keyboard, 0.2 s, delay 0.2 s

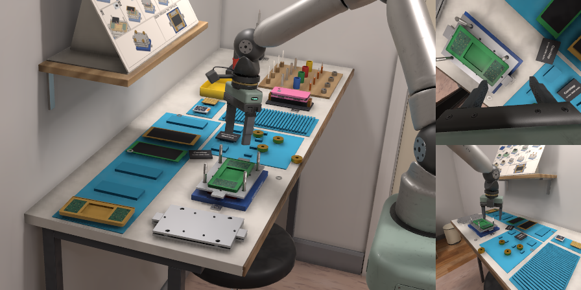R 86 744 1621, -7 99 -13, -43 9 90, 79. Camera 839, 2 43 90, 100 -5 0

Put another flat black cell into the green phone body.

> a15 f15 w19 e7 l2 x1
